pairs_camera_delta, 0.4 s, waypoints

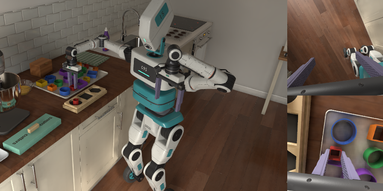R -500 -68 2017, -8 86 50, -89 -29 36, 35. L 114 34 1383, -8 86 50, -66 -42 62, 128. Base. Camera 1017, 8 -86 -50

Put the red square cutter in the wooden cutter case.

R: position x=+2 y=-17 z=-10 rotation rx=+0.0 ry=+0.1 rz=+0.0 grip=-9 | L: position x=+1 y=+0 z=+0
